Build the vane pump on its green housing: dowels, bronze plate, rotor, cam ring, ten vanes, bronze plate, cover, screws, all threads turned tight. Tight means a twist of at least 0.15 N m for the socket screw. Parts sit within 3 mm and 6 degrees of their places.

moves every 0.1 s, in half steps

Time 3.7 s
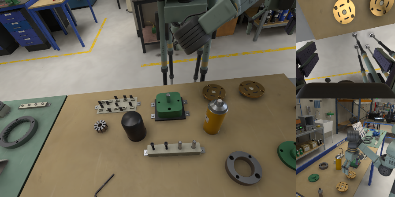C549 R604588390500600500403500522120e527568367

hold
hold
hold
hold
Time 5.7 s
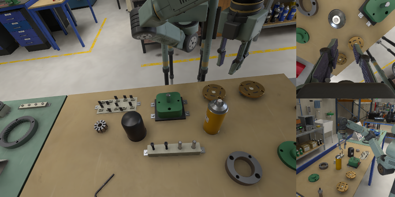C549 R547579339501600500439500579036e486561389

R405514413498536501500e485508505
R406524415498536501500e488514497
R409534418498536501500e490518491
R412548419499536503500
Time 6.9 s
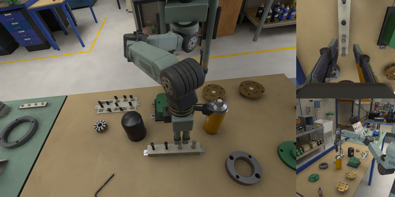C549 R509619305500600501500499600036e475580385

R500534500
R502516499
R502506499
hold
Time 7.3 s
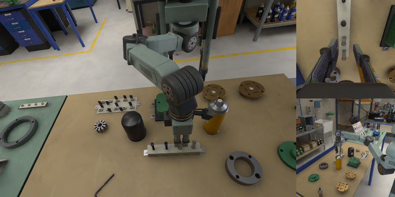C549 R509623305500600500501500600036e474582385

hold
R500508496
R499520494
R499536494
R500542496
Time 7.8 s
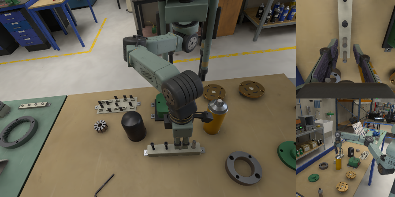C549 R509626304500600500501500600036e474584385

R499538498
R500524500497500499464
R500512500
R500504500500500500500
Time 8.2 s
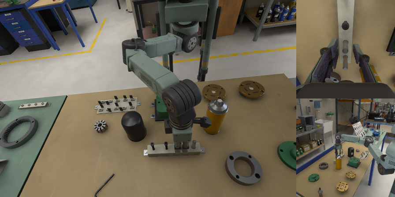C549 R509632304500600499501501600032e472587385

R500500500
hold
hold
hold
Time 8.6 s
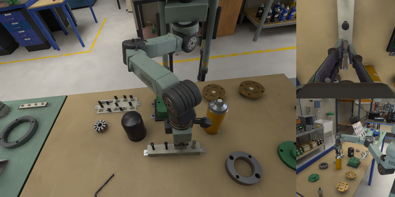C549 R509632304500600500501500600011e472586385

hold
R500496500
R500486500
R500470500
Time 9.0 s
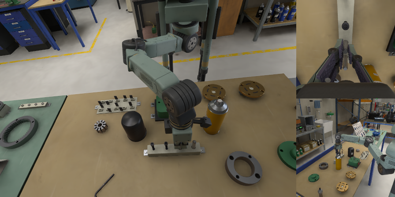C549 R509631304500600500501500600011e472586385

R501448502
R500428504
R498410521
R497406543
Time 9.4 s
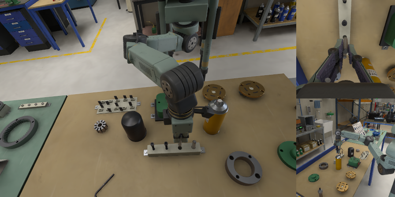C549 R509618305500600500501500600011e475580386

R494408570
R490420592
R488436608
R489452614
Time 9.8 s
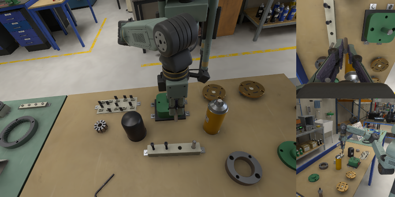C549 R507601323500600499501501600011e469571399

R488468621
R487484626
R487504626e455504603
R489524619
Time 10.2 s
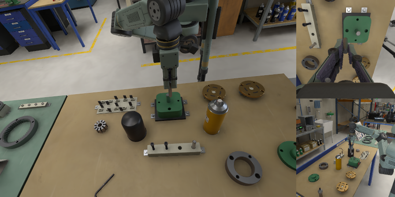C549 R505597348500600499501501600011e460570419

R490548603
R492566580
R495572553
R498568531
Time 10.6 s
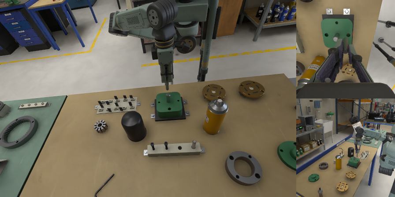C549 R503609365500600499501501600011e452577434

R499552513
R500536504
R501518502
hold
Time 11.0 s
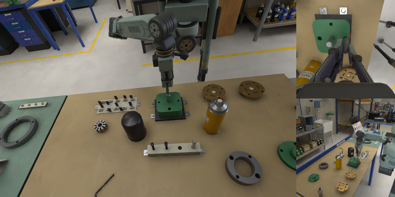C549 R503617367500600500501500600011e450581436

hold
hold
hold
R502504499
R504508498
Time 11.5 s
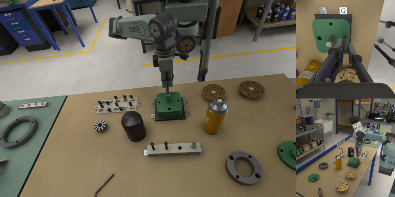C549 R504617367500600500501500600011e450582436

R504510498
R502510499
R500510500
R500510500
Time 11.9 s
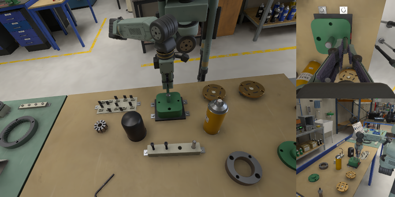C549 R504619367500600500501500600011e450582435

R500512500
R500516500
R502522499
R502526499
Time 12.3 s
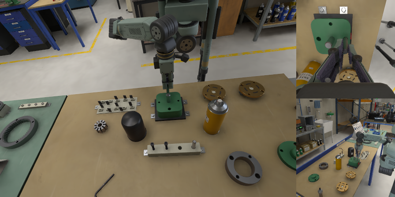C549 R504620367500600499501501600011e450582435

R500530500
R500526500
R500528500
R500532500
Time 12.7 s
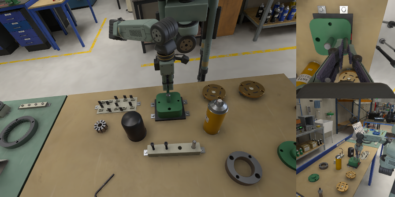C549 R504622367500600499501501600011e450584435

R500534500
R500534500
R500532500
R500530500
hold
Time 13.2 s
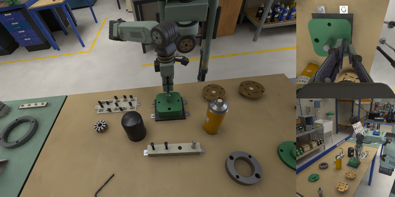C549 R504623367500600499501501600011e449585435

R500532500
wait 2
R500522500
R500514500e500498504
R500508500
R500502500502500499515
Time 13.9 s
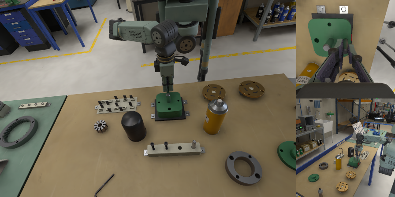C549 R504623367500600499501501600011e449584436

R500500500
hold
hold
hold
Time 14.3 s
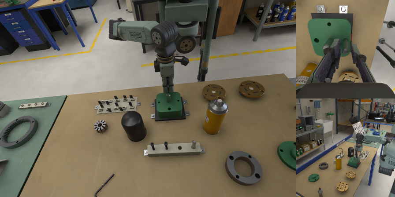C549 R504623367500600500501500600026e450584436

hold
R500498500
R500486500
R500472500
R501460497
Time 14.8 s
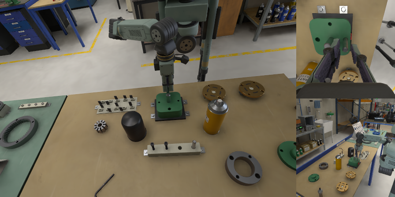C549 R504620367500600500501500600026e450582436

R504454489500500500503
R510456467
R516462441
R523476413
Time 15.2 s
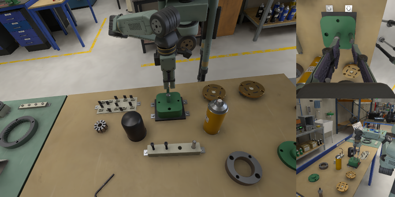C549 R506611360500600500501500600029e453577429

R530486393
R533496381
R535504375498502501500
R534514378
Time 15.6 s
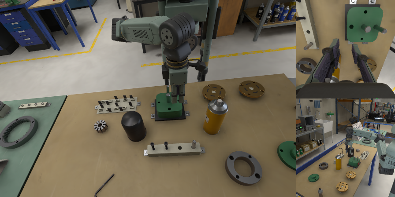C549 R512610337500600501501499600029e462574408

R535522375
R534532383
R531538390
R524542411
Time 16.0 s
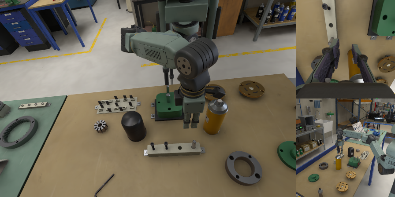C549 R519615313500600501502499600029e474576388

R519544433
R509540461
R505532481
R500518496
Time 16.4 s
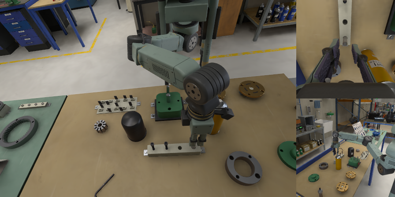C549 R521623303500600500502500600029e479581381

R500508500
hold
hold
R500508500
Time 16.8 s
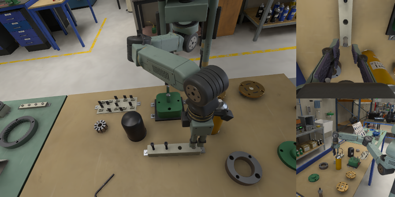C549 R521624303500600500502500600029e479581381

R500518500
R500532500
R500536500
R500532500
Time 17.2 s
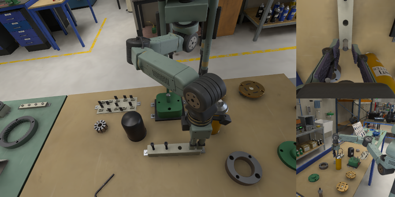C549 R521630303500600500502500600029e477583381

R500520500500500500471
R500510500
R500504500
hold
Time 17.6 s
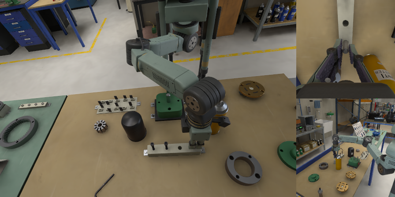C549 R521632303500600500502500600012e477585381

hold
hold
hold
hold
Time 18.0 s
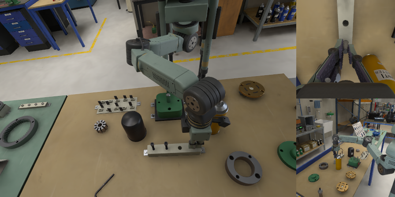C549 R521632303500600500502500600011e477585381

R500498500
R500486500
R500472500
R500456500
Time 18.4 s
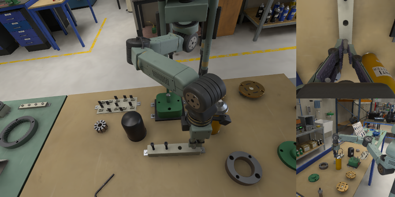C549 R521629303500600500502500600010e477583381

R499450503
R494448516
R488452532
R475456557
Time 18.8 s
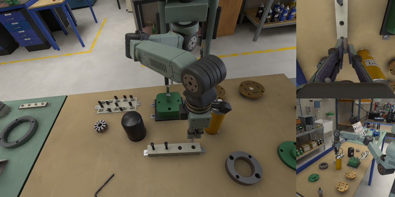C549 R520618308500600499502501600010e477579384

R465460579
R456468598502500499500
R454476605
R455488607
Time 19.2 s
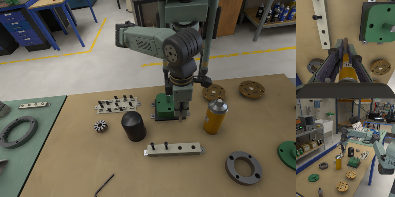C549 R511612328500600499502501600010e466575400

R455496603e450496596
R462508587
R471518567
R484522542
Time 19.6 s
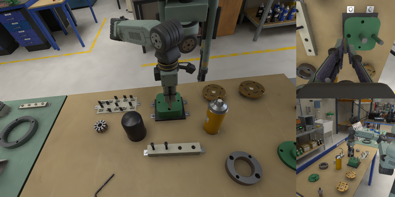C549 R504614344500600499502501600010e457576417

R491522519
R496514506
hold
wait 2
R500502500
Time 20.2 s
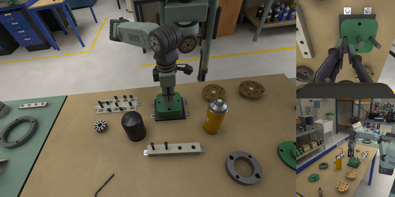C549 R503617346500600500502500600010e456577419

R502506499
R502510499
R501510497
R499510498
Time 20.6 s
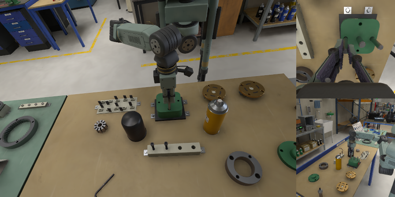C549 R503619345500600500502500600010e455578419

R500510500
R501512502
R500514500
R500520500
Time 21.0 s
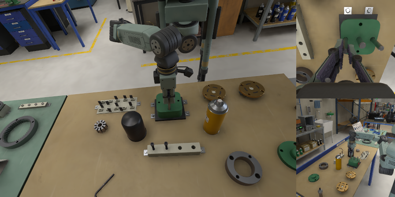C549 R503619346500600500502500600010e455578419

R500524500
R500522500
R500522500
R500526500
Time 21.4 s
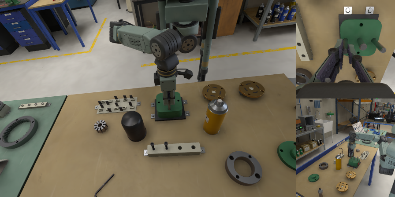C549 R503622346500600500502500600010e455580419

R500526500
R500524500
R500526500
R500528500
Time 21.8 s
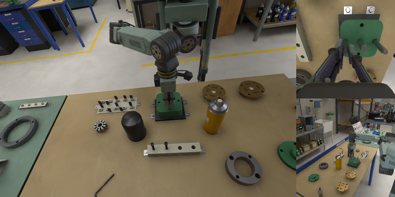C549 R503623346500600499502501600010e454580419

R500532500
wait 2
R500524500
R500516500
R500508500
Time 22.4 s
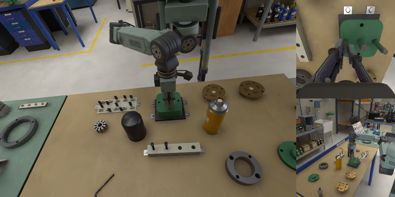C549 R503623346500600499502501600010e454581419

R500502500502500499515
R500500500
hold
hold
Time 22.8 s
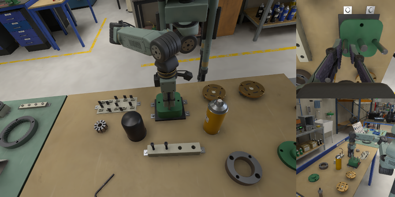C549 R503623346500600500502500600022e454580419

hold
hold
R500498500
R500486500
R502470499
